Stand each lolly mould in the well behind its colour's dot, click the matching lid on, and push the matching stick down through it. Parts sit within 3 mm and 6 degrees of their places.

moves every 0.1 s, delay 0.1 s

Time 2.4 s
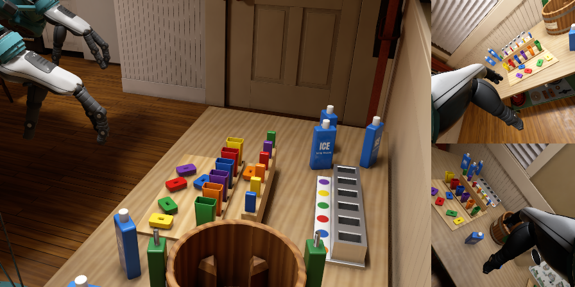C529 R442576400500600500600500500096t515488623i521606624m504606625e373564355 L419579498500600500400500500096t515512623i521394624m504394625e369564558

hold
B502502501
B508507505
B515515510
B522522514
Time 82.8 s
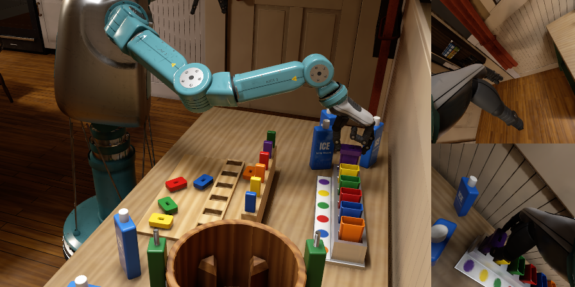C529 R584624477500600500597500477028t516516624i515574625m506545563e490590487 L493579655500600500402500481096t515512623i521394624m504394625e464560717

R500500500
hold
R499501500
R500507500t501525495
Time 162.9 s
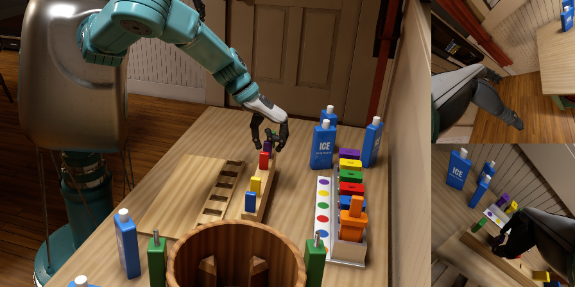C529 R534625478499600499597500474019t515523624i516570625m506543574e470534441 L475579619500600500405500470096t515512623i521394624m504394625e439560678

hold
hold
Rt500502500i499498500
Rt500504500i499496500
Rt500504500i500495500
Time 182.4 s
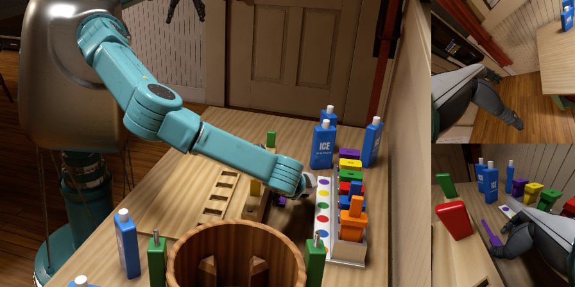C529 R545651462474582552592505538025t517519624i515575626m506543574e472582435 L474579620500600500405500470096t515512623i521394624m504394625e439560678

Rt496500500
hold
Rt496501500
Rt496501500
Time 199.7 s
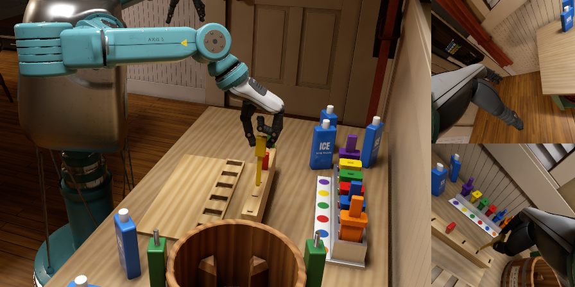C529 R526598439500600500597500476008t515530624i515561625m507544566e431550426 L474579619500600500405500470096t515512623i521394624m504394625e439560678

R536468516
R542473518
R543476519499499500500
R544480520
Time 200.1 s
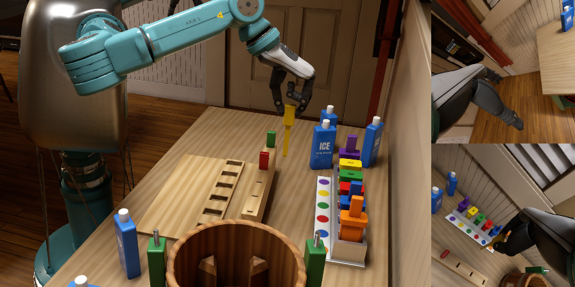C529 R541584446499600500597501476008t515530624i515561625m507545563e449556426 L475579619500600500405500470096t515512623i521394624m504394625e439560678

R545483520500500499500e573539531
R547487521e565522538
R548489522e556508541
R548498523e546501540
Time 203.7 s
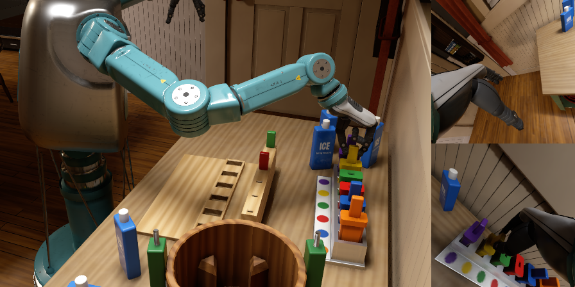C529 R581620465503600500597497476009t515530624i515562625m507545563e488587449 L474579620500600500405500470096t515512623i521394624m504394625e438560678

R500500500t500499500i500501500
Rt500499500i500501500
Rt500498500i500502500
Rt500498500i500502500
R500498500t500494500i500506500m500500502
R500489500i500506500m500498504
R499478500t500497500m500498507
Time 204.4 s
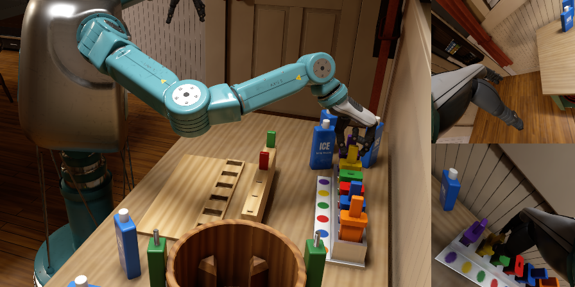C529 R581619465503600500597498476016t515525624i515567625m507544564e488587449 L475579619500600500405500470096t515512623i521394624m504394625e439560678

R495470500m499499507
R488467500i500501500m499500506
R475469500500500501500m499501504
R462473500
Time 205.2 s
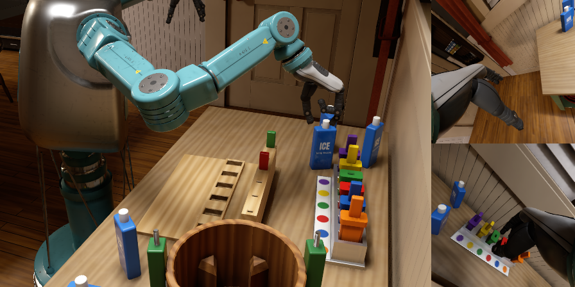C529 R558600465503600499597497475019t515523624i515571625m506543574e476577436 L475579619500600500405500470096t515512623i521394624m504394625e438560678

R450510501
R452517501500501502500e454450487
R460524501501501502500
R471526500
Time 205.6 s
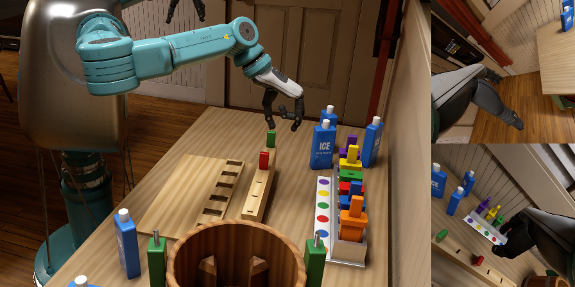C529 R537605465501600499597498474019t515523624i515571625m506544574e456557427 L474579620500600500405500470096t515512623i521394624m504394625e438560678

R483523499
R493516500
R499509500
R500505500
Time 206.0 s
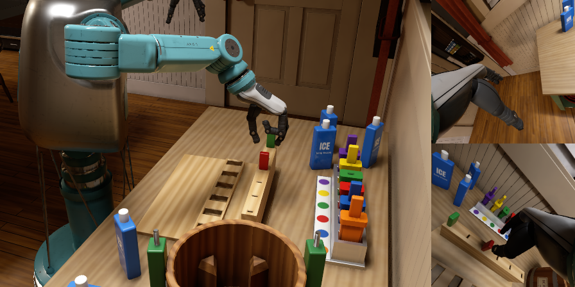C529 R531614465501600500597500474019t515523624i515571625m506544574e450551427 L474579620500600500405500470096t515512623i521394624m504394625e438560678

hold
R500501500
hold
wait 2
R499508500
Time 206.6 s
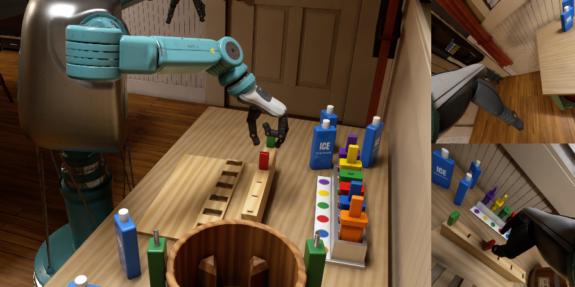C529 R531614465500600500597500474019t515523624i515571625m506544574e450551427 L475579619500600500405500470096t515512623i521394624m504394625e439560678

R499516501500499500500
R500519501
R500519500
R500516500
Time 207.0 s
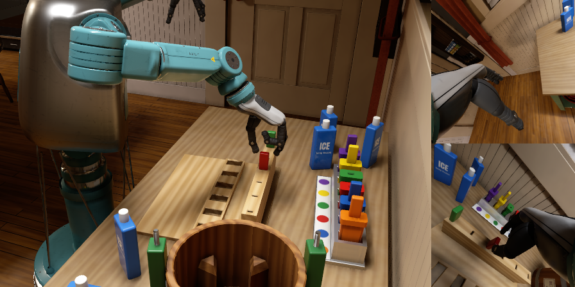C529 R531621465500600500597500475019t515523624i515571625m506544574e451553427 L475579619500600500405500470096t515512623i521394624m504394625e439560678

R500512500
hold
R500502500
hold
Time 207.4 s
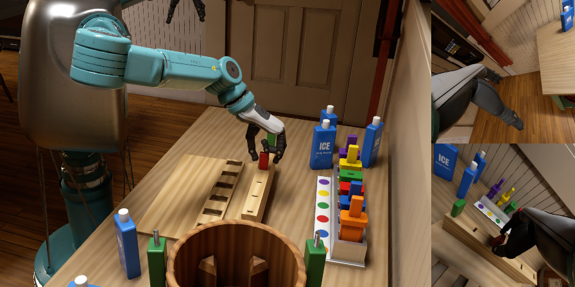C529 R531625465500600500597500475019t515523624i515571625m506544574e452554427 L475579619500600500405500470096t515512623i521394624m504394625e438560678

hold
Rt500502500i500498500
Rt500505500i500495500
hold
Rt500504500i500495500
Rt500504500i500495500
Rt500499500i500495500
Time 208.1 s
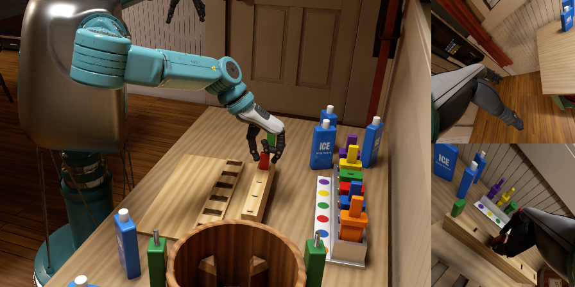C529 R531625465500600500597500475013t515527624i516566625m506544574e452554427 L475579619500600500405500470096t515512623i521394624m504394625e438560678

Ri500495500
Ri500495500
Ri500494500
Rt501506499i501496499
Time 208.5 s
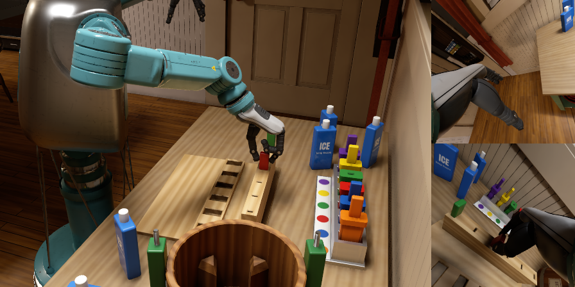C529 R531625465500600500597500475012t515526624i516561626m506544574e452554427 L475579619500600500405500470096t515512623i521394624m504394625e438560678

Rt501512497i501493497m500500497
Rt502516496i502489495
R500498500m500500497
R500489500t501514497i502488496m500500497
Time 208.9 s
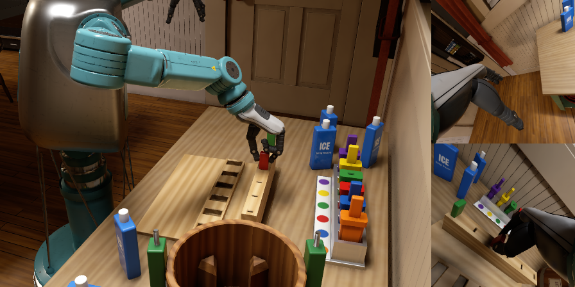C529 R531625465500600500597500475009t515528624i516560625m506544572e452554427 L475579619500600500405500470096t515512623i521394624m504394625e438560678

R500479500m500500497
R500470500m500500497
R500466500
R500464500i502487496m500500497
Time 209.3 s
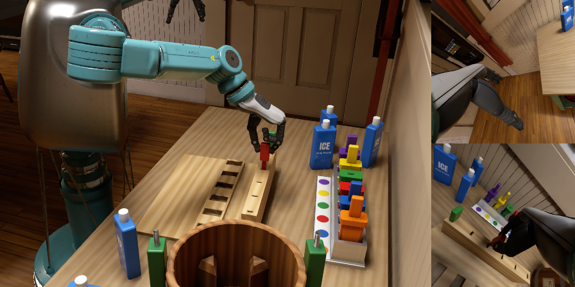C529 R531617465500600500597500475009t515529624i516560625m506544569e450552427 L475579619500600500405500470096t515512623i521394624m504394625e439560678

R501463499
R507461496
R514459492m500500497
R524461487e520519500
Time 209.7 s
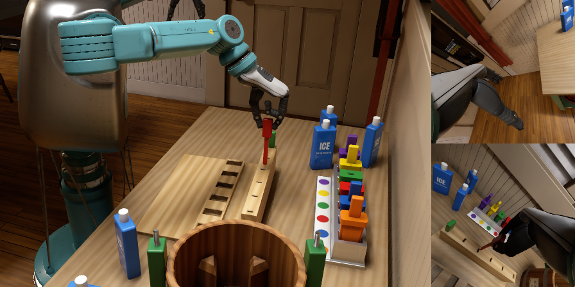C529 R532601464501600500597499475009t515529624i516560625m506544566e448549427 L474579620500600500405500470096t515512623i521394624m504394625e439560678

R532466482499499500500
R537471479m500501498
R538477477
R540482476
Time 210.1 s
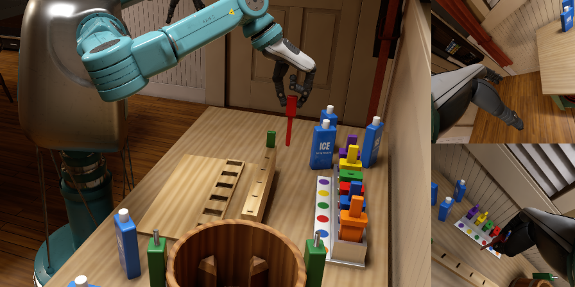C529 R545585457500600500597500476009t515529624i516560626m506544564e461562428 L474579619500600500405500470096t515512623i521394624m504394625e438560678

R542485476500500500500
R544491477
R544499476
R539509478498500499500
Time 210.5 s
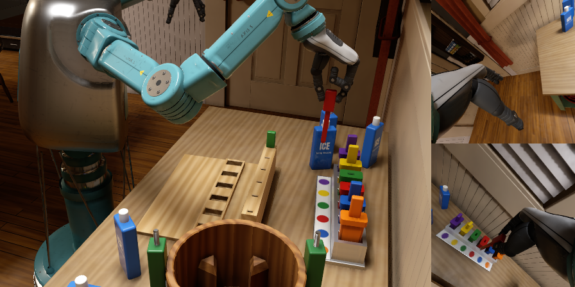C529 R562579447499600502597501477009t515529624i516560626m506545563e483575441 L474579620500600500405500470096t515512623i521394624m504394625e438560678

R531518482
R519519488
R509515494
R503509497
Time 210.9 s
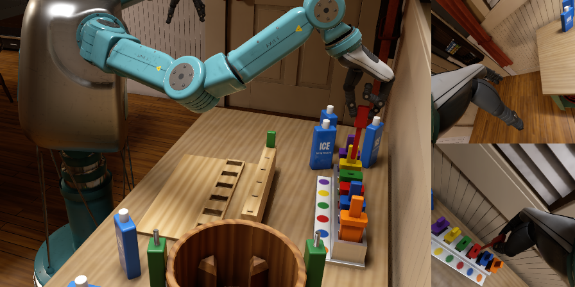C529 R575586440499600501597501477009t515529624i516560626m506545563e491574448 L475579619500600500405500470096t515512623i521394624m504394625e438560678

R501504499
hold
R500500500
hold
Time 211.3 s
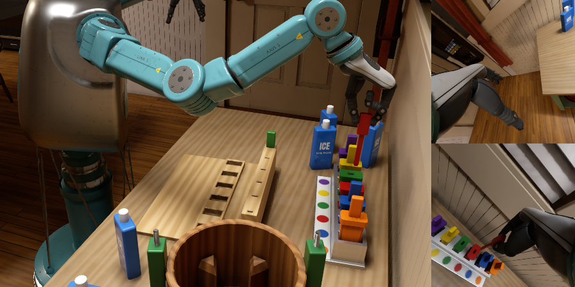C529 R576588440500600500597500477009t515529624i516560626m506545563e490576448 L475579619500600500405500470096t515512623i521394624m504394625e438560678

hold
hold
R500512500500500499500
R499523500500500498500
R499528500
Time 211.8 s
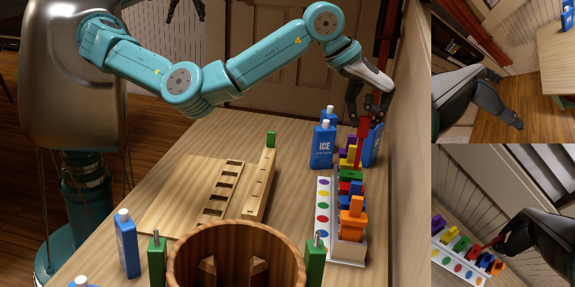C529 R576592440501600500597499477009t515529624i516560626m506545563e489577447 L475579620500600500405500470096t515512623i521394624m504394625e438560678

R499526500500501498500
R500521500
R500516500
R500516500e494503495
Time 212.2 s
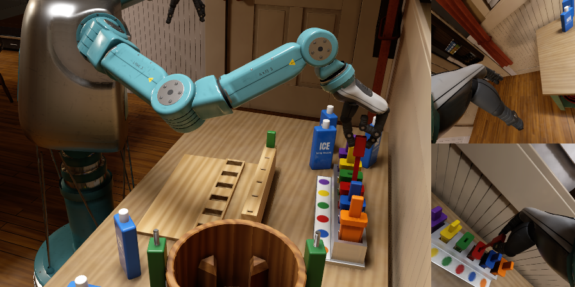C529 R576602440503600500597497476009t515529624i516560626m506545563e484582443 L474579619500600500405500470096t515512623i521394624m504394625e438560678

R500520500
R500525500
R500527500
R500527500
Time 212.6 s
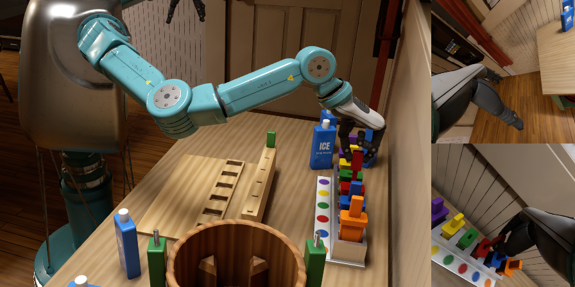C529 R576611440503600500597497476009t515529624i516560626m506545563e482584442 L475579620500600500405500470096t515512623i521394624m504394625e439560678

R500524500
R500518500
R500512500
hold
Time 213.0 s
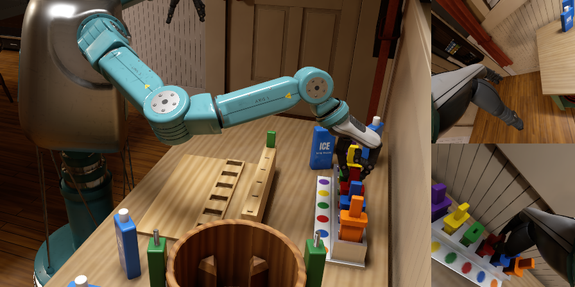C529 R576620440503600500597497476009t515529624i516560626m506545563e480588441 L475579619500600500405500470096t515512623i521394624m504394625e439560678

hold
R500503500
hold
Rt501510498i502490497
R500501500t500503499i500497499
R500500500t500499500i500501500
Rt500499500
Rt500498500i500501500
Rt500498500i500502500
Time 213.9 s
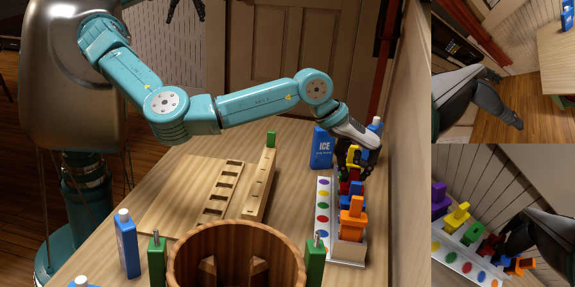C529 R575620440503600500597497476012t515527624i516562626m506545563e480588441 L475579620500600500405500470096t515512623i521394624m504394625e439560678

R500498500t500494500i499507500m500500502
R500489500t500494500i499509500
R499477500t500497500i499506500m500499507
R496468505i500503500m500499508
R492464511t500501500
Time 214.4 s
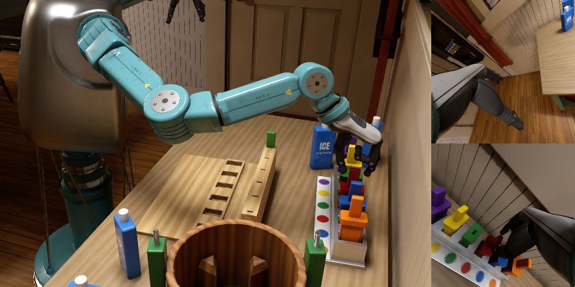C529 R575616440503600500597497476021t515521624i515570626m506545565e480586441 L475579619500600500405500470096t515512623i521394624m504394625e439560678

R484466522500500501500m500501503
R477471533m500500502
R473480539m500500502
R471487542500500501500
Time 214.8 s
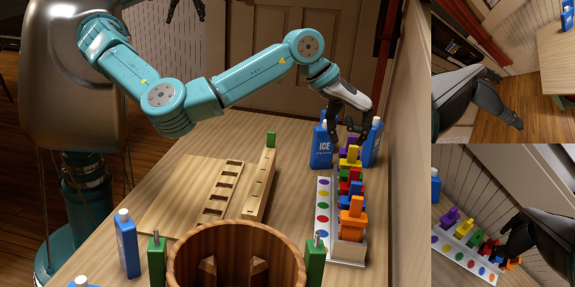C529 R569601449503600500597497476021t515522624i515571626m506544572e479583439 L475579619500600500405500470096t515512623i521394624m504394625e439560678

R469494543500501502500m500500502
R469499544e496497497
R469505543e498499499
R469509543
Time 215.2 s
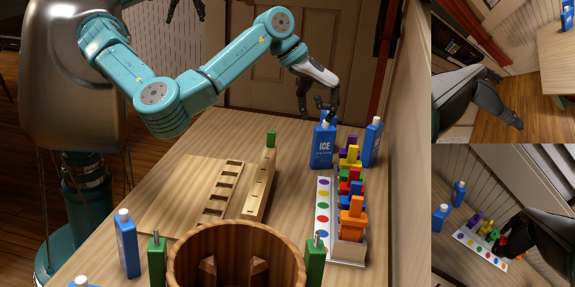C529 R556598467502600499597498475020t515522624i515571626m506544574e476581437 L475579619500600500405500470096t515512623i521394624m504394625e439560678

R470515543501500502500
R472519541
R477525534501501501500
R482528526
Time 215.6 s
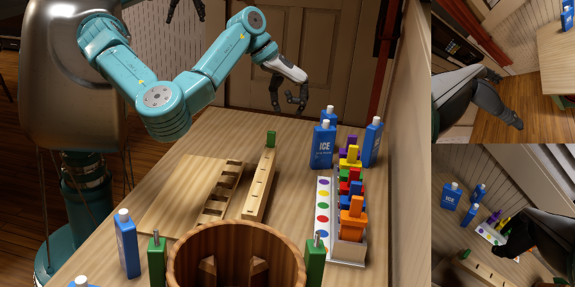C529 R543603485501600499597499475020t515522624i515571626m506544574e477585439 L475579620500600500405500470096t515512623i521394624m504394625e439560678

R489524515
R496517506
R499511501
R500506500
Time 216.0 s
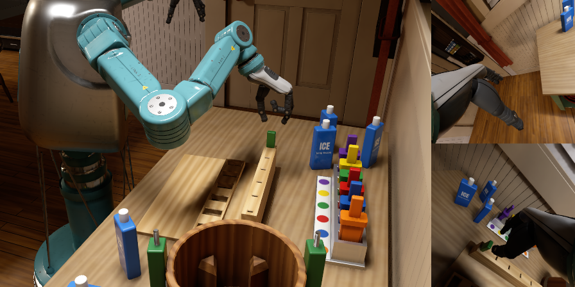C529 R538613492501600500596499473020t515522624i515571626m506544574e477589440 L475579619500600500405500470096t515512623i521394624m504394625e439560678

hold
hold
hold
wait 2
R500512500500499501500
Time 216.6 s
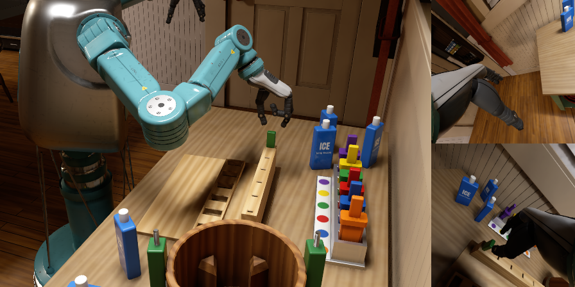C529 R538615492501600500596499474020t515522624i515571626m506544574e476590439 L475579619500600500405500470096t515512623i521394624m504394625e439560678

R499524501500498501500
R499526500
R499520500
R500511500
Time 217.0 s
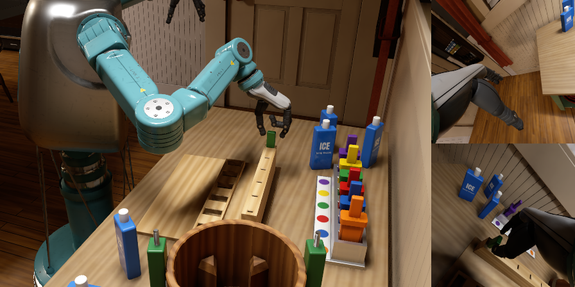C529 R538623492500600500597500475020t515522624i515571626m506544574e474591438 L475579619500600500405500470096t515512623i521394624m504394625e439560678

R500504500
hold
hold
Rt500503500i500495500
Rt500505500i500493500
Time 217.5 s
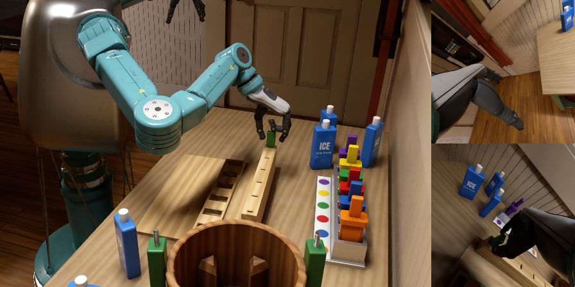C529 R538625492500600500597500475020t515522624i515571626m506544574e473592438 L475579619500600500405500470096t515512623i521394624m504394625e439560678

Ri500493500
Rt500504500i500493499
Rt500504500i500493500
Rt500504500i501494500
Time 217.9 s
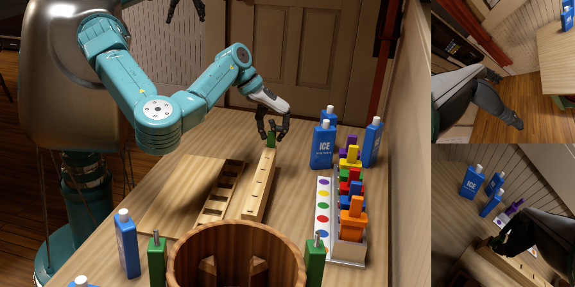C529 R538625492500600500597500475012t515527624i515564626m506544574e473591438 L475579619500600500405500470096t515512623i521394624m504394625e439560678

Rt500502499i500497499
Rt501507498i501493497m500500498
Rt501513496i502489495m500500497
Rt501514496i502488496
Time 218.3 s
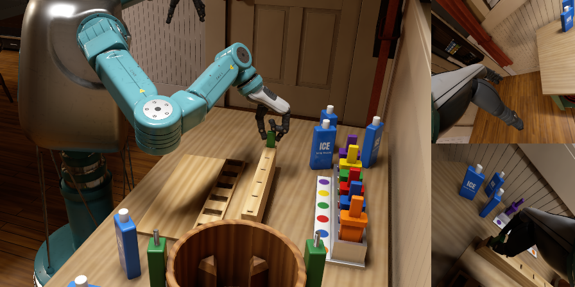C529 R538625492500600500597500475010t515527624i515561626m506544574e473591438 L475579619500600500405500470096t515512623i521394624m504394625e439560678

R500498500i502488496m500500497
R500489500m500500497
R500478500m500500497
R500469500m500500497
